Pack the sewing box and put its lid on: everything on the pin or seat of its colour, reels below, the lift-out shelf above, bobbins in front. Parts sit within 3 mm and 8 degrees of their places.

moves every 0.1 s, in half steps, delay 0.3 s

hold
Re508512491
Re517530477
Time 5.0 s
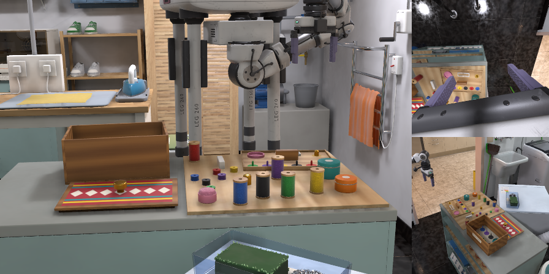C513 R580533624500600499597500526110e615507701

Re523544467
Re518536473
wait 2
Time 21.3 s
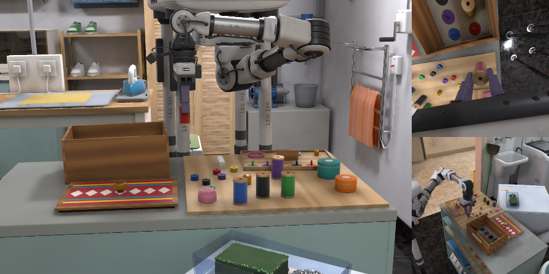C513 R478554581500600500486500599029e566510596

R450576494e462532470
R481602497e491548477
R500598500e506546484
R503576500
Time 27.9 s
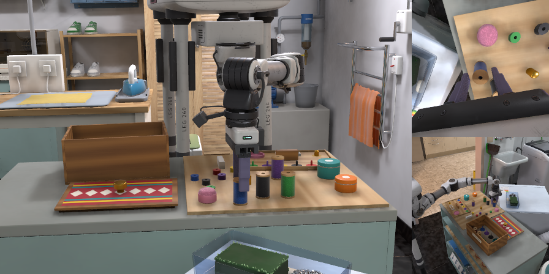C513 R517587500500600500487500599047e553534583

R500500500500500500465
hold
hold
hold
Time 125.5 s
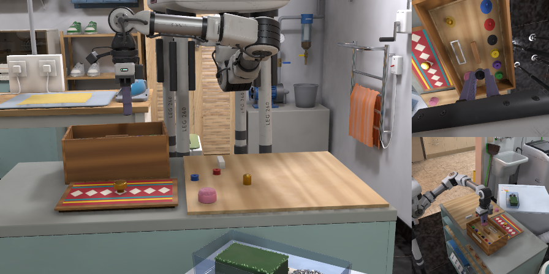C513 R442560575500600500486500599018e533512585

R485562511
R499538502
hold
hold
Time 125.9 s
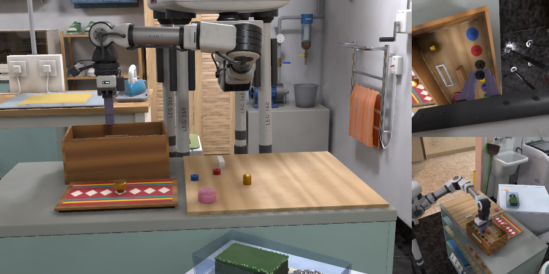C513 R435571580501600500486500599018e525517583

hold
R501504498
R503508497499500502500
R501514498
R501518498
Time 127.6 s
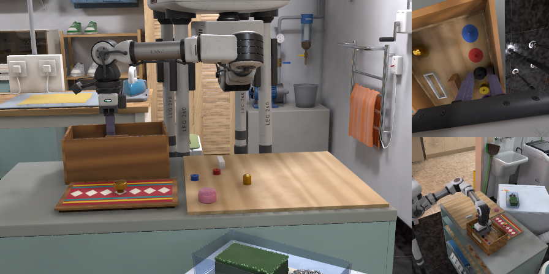C513 R435579580500600499486500599028e526520582

hold
R504470498
R514440496
R543432484
R572444472500500500511
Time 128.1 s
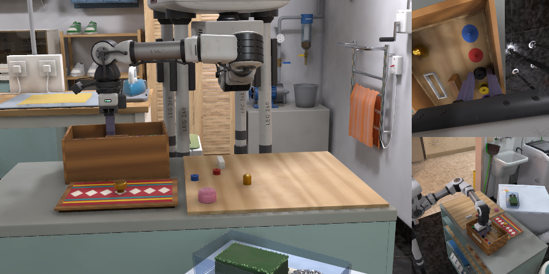C513 R435578580500600500486500599025e526520582

R591464462
R598480460
R600494460
R600502460
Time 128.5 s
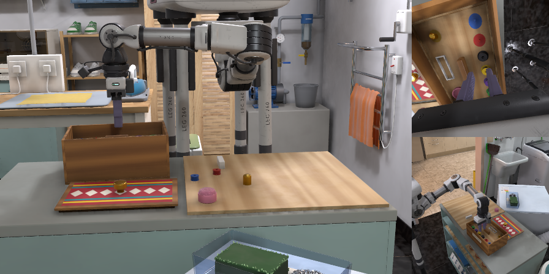C513 R448566575499600499486501599027e538515585

R600506460
R600506460
R600508460
R602512458
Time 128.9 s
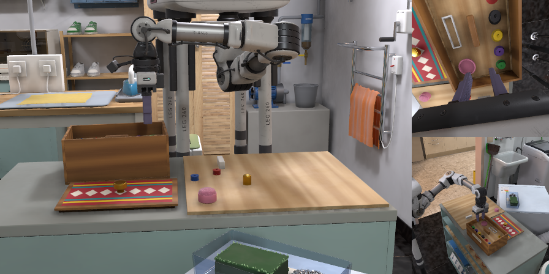C513 R469565566499600499486500599036e557517589

R600520460
R596530461501500498500
R585548465
R570562471
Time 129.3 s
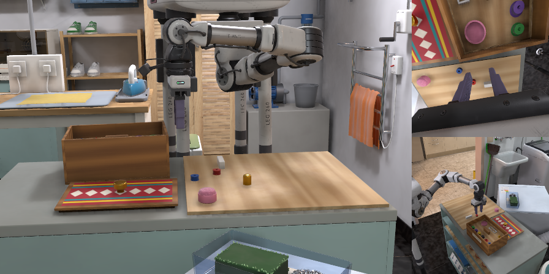C513 R490568558499600500486500599036e572520596

R543566484
R516560493
R501536498
hold
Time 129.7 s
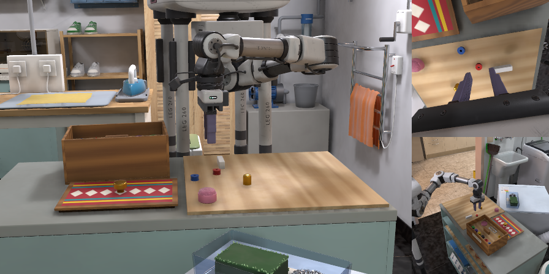C513 R504578552500600500486500599036e581528601

R499500502
hold
R500502500
R503510500
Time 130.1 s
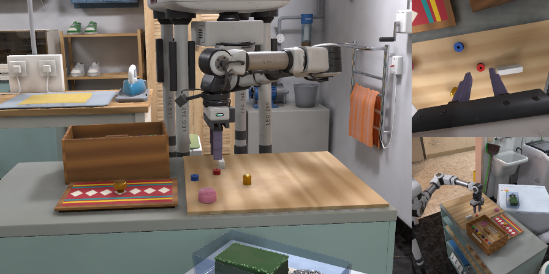C513 R505584552500600500486500599036e582530600

R504522501
R504532501
R502536501
R500532500
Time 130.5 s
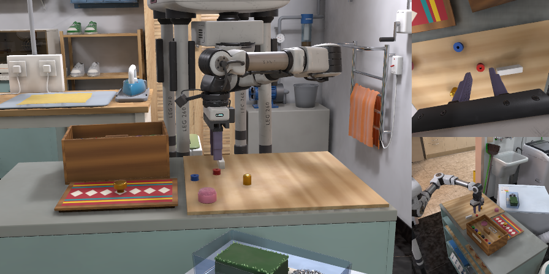C513 R506586552500600500486500599036e582531601

R500526500
R500516500
R499510502500500500464
hold
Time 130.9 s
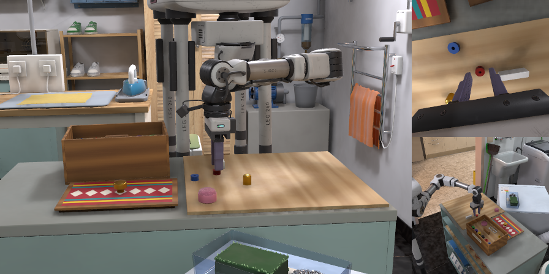C513 R506593552500600500486500599036e583534600

R500504500
hold
hold
hold
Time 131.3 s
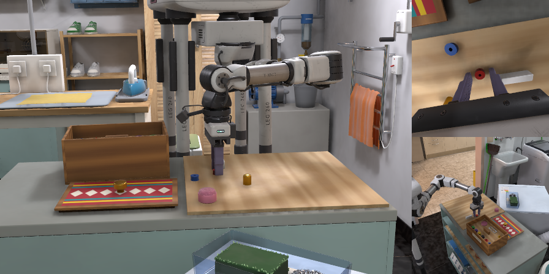C513 R506594552500600500486500599036e583534600

hold
hold
hold
R500466500
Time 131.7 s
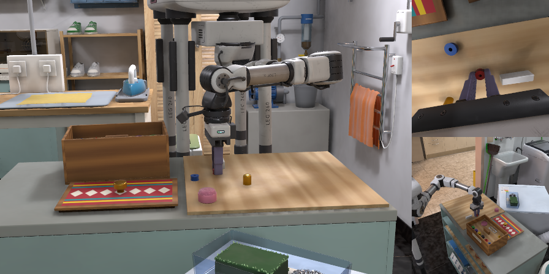C513 R506595552500600500486500599018e583535600

R500430500
R496402502e495462503
R485398505e487458500
R456410515
R427430524
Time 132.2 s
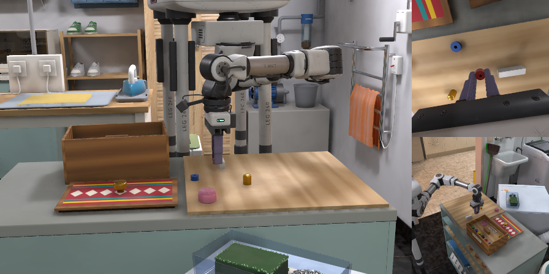C513 R506582553500600500486500599018e582529601

R406452533
R396470535
R393482535
R392490537
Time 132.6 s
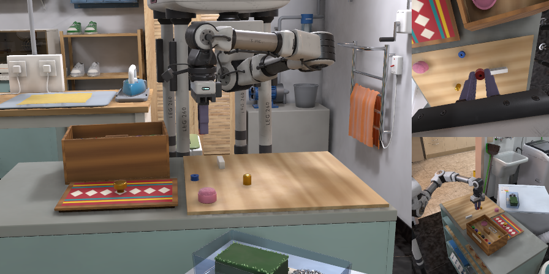C513 R492567557500600500486500599018e573520596

R392492537
R392494537
R392494537
R392496537
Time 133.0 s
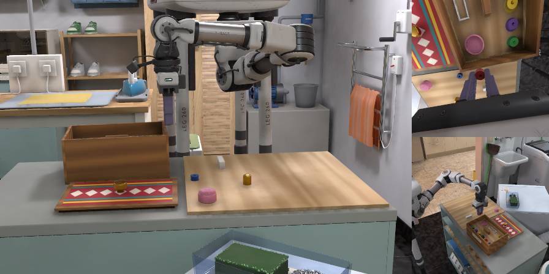C513 R470564564500600500486500599018e556516589

R391498535
R391504535
R393516535
R402528534
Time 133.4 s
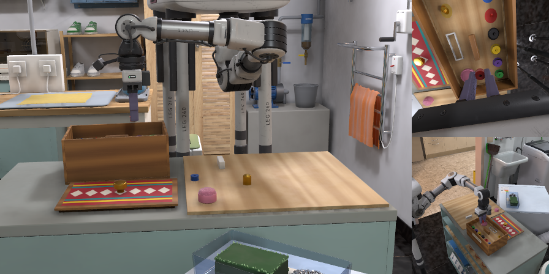C513 R444563573500600500486500599018e536514585

R429540524
R461546511
R486534504
hold
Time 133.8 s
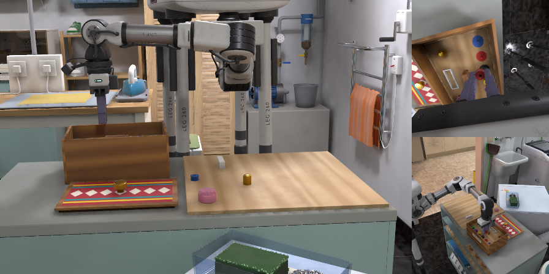C513 R427568579501600500486500599018e517516583

hold
hold
R500504497
R500508497498500499500
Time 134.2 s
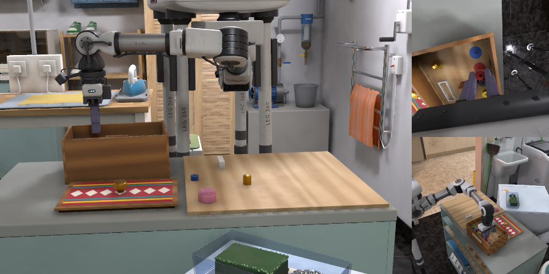C513 R426573579500600500486500599018e516518583

R500514497
R500518500
R500520500
R501518498
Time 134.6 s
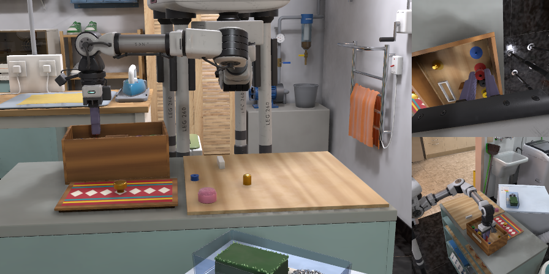C513 R425575579500600499486501599018e516518583

R500514500
R500512500
R500510500
R500506500500500500510
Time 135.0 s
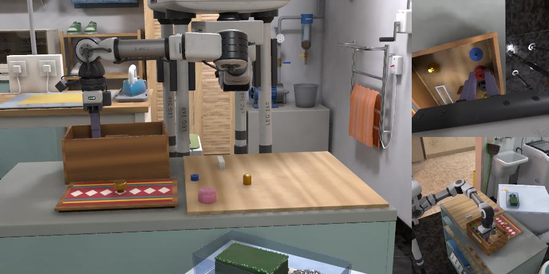C513 R426578579500600499486501599018e516520582

R500502500500500500507
R500502500
hold
hold
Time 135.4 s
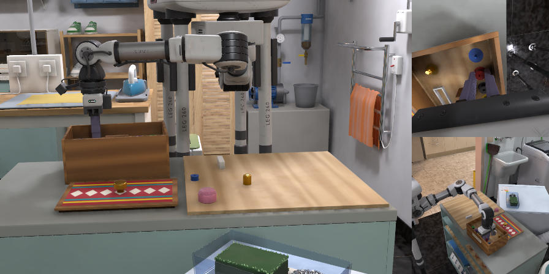C513 R426579579501600499486501599018e516520582

hold
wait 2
R505468497
R515436492
R541426477
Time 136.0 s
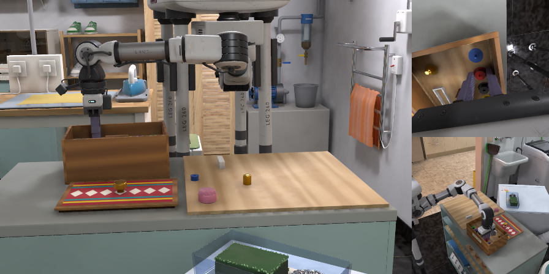C513 R426580579501600499486501599025e516520582

R567442462500500500511
R588462449
R595478445
R598490444
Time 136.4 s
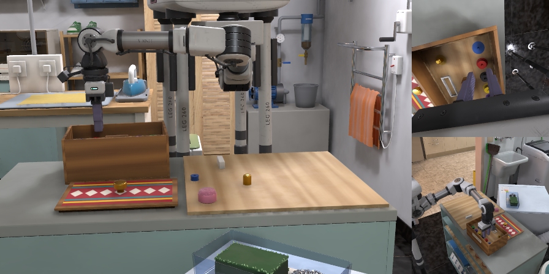C513 R433567574500600499486501599025e523515583

R598496444
R598500444
R599502443
R599504443
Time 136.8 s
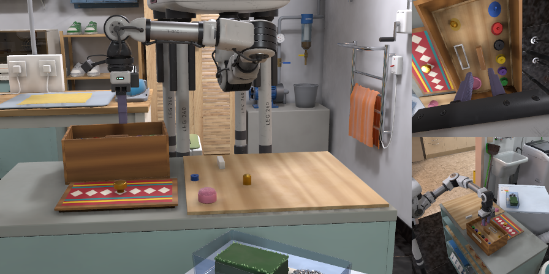C513 R454564563500600499486501599036e541515585

R598508444500500500500
R595518445
R591532446
R576556455
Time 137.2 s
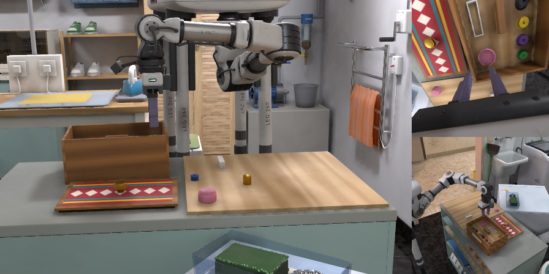C513 R474565551500600499486501599036e556517589

R556576469
R530578484500500500500
R510566495
R500538500
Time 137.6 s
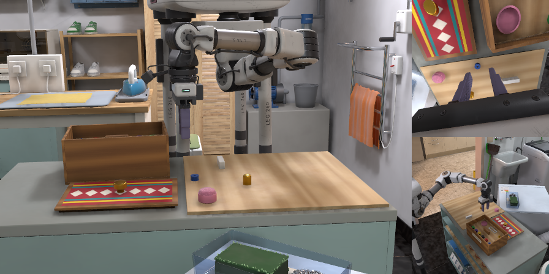C513 R491575542500600500486500599036e566524591

hold
hold
hold
hold
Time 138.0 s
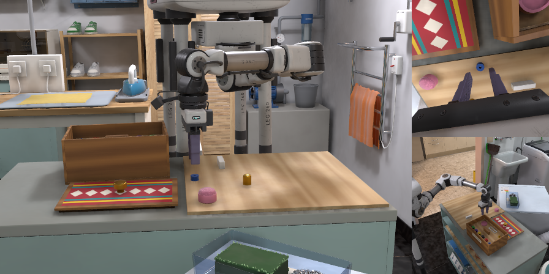C513 R492584541500600500486500599036e568528591

R500512500
R503524500
R503532500e503522497
R500534500
R500532500
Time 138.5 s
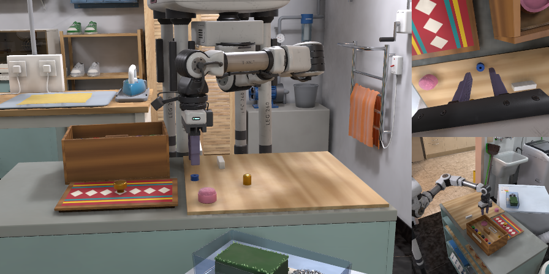C513 R492587541500600500486500599036e568529591

R500526500
R500518500
R500510500500500500464
R500506500
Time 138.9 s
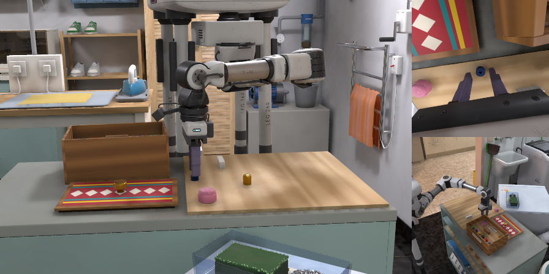C513 R492593541500600500486500599036e568533590

hold
R500502500
hold
hold
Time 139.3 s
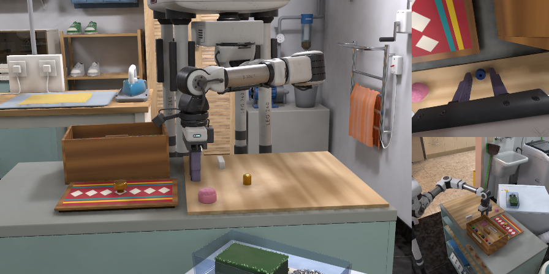C513 R492595541500600500486500599031e568534590

hold
hold
R500464500
R500428500
R500398500
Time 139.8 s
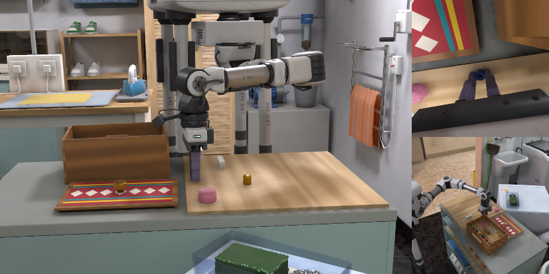C513 R492595541500600500486500599020e568534590

R493392505
R467400517
R437418530
R415444540
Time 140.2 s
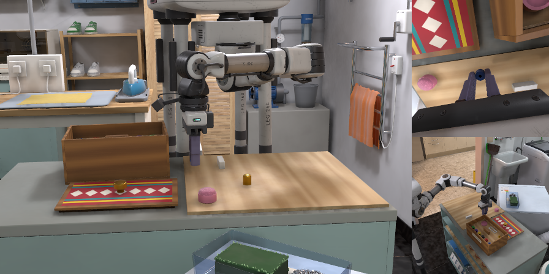C513 R492576541500600500486500599020e567525592

R401464547
R396480550
R393490551
R393494551
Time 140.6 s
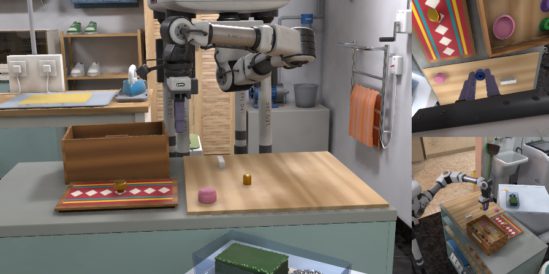C513 R476563549500600500486500599020e556517589

R393496551
R395496552
R395498552
R393502551500500500500
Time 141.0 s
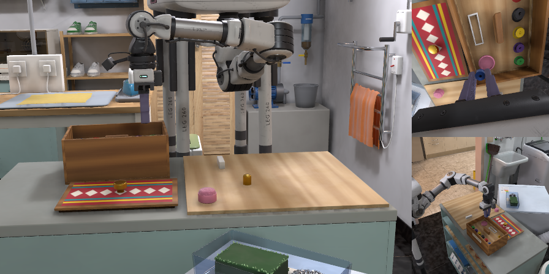C513 R456561558500600500486500599020e539514585

R393510551
R396522550
R406536545
R434550531
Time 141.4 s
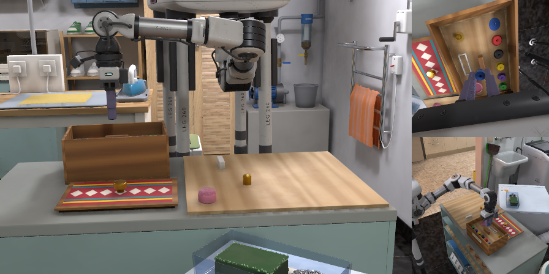C513 R434561569500600500486500599020e520513584

R464554517
R488536505
R496514502
R500502500
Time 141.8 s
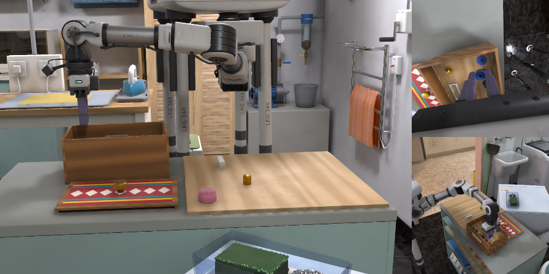C513 R416571577501600500486500599020e506518584

hold
hold
R500502500
R500506500
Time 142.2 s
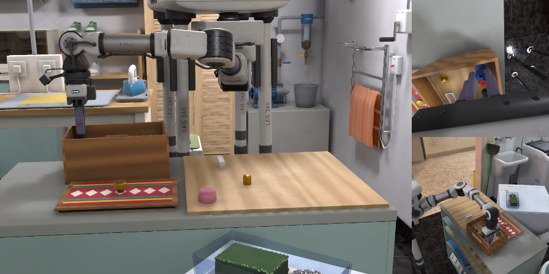C513 R416573578500600500486500599020e506518584

R500514500
R500518500
R500518500
R500516500
R500516500
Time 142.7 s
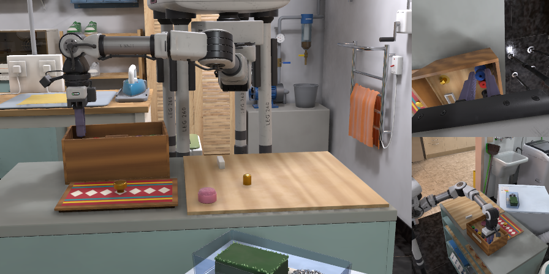C513 R416575578500600500486500599020e506520584

R500514500
R500510500
R500506500500500500510
R500502500500498500505
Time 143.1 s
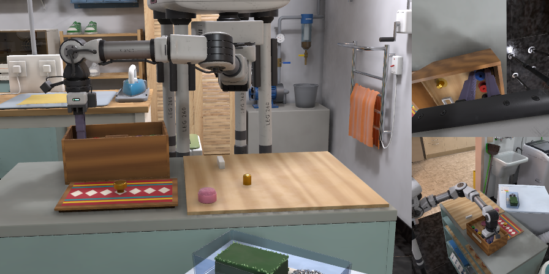C513 R416579578500600500486500599020e506521583

R500502500
R500500500500500500500
hold
hold
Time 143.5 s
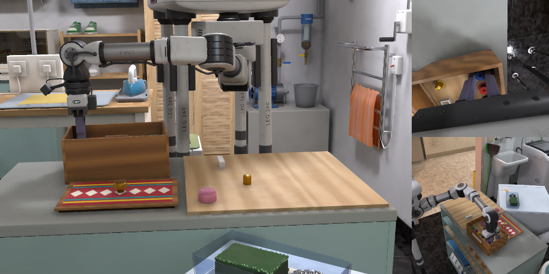C513 R416579578500600500485500599025e506521583

R501468498
R507438495
R527426478
R551438456500500500531
R572456438
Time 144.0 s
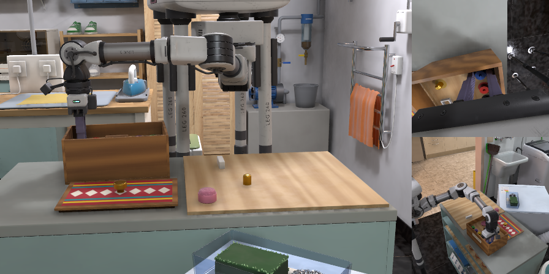C513 R416575577500600500486500599025e507519584

R580476432
R581490427
R581500427
R583504428
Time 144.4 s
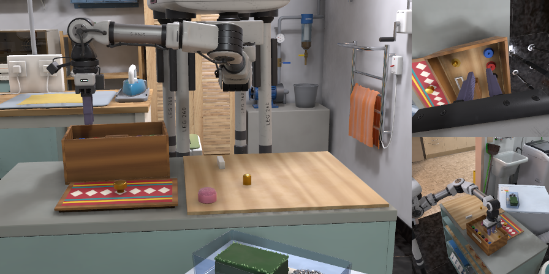C513 R427564568500600500486500599028e518515584

R583506428
R582506426
R581506427
R583506428
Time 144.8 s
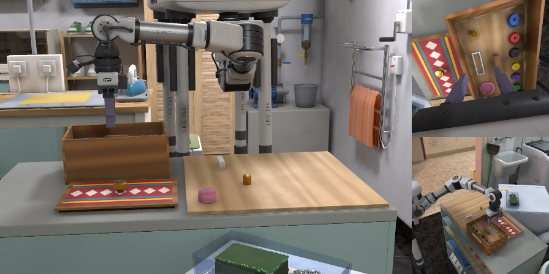C513 R447564551500600500486500599056e531516583

R583506428
R584508427
R581508427
R581508427
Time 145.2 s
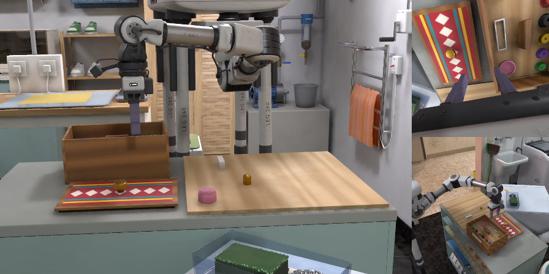C513 R464565536500600500486500599056e540518584

R581510427499500502500
R581516430
R578526430
R573542433
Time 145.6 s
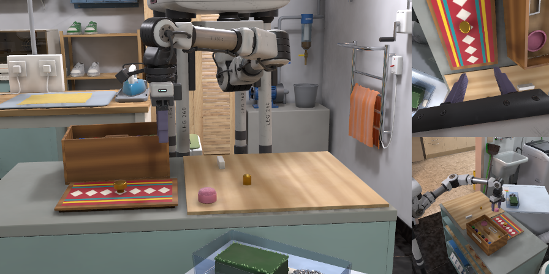C513 R481567521500600500486500599056e545521584

R562556443
R541562464
R519558484
R504534495
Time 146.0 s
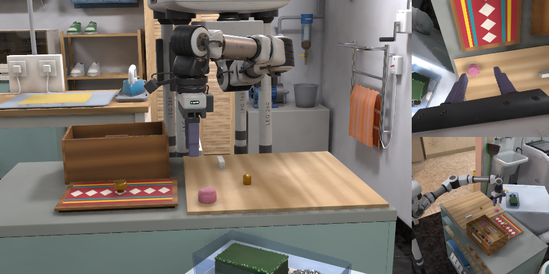C513 R495573509500600501486499599056e546527583

R498512499
hold
R499500502
R502502501
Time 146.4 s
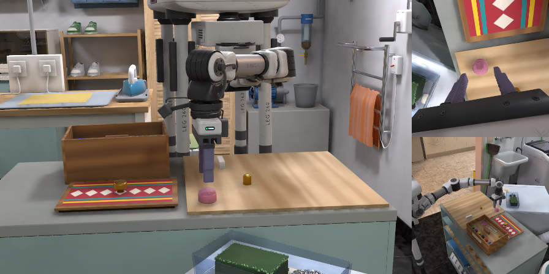C513 R499583505500600500486500599056e547531582

R504510501
R507522501
R504532501
R500534500
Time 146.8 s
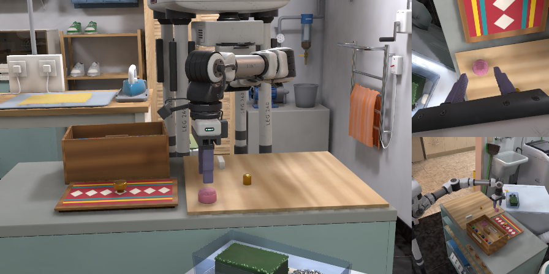C513 R499583505500600500486500599056e547531582

R500530500
R500524500
R500516500
R500510500500500500460
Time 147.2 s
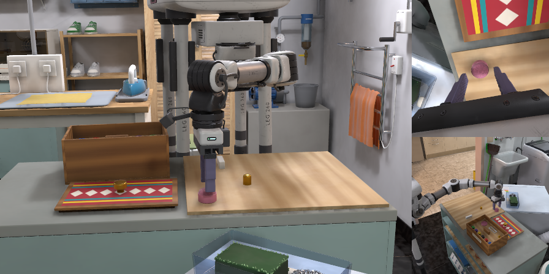C513 R500590505500600500486500599056e548534582

R500506500500500500460
R500504500500500500460
hold
R500500500500500500460
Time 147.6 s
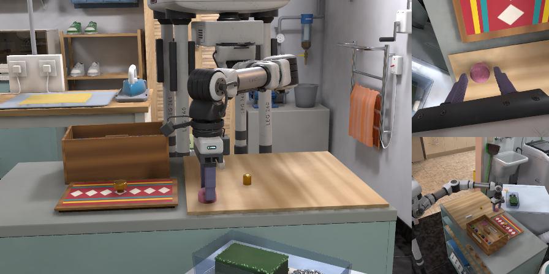C513 R500592505500600500486500599056e549535582

R500500500500500500490
R500500500500500500490
R500500500500500500490
hold
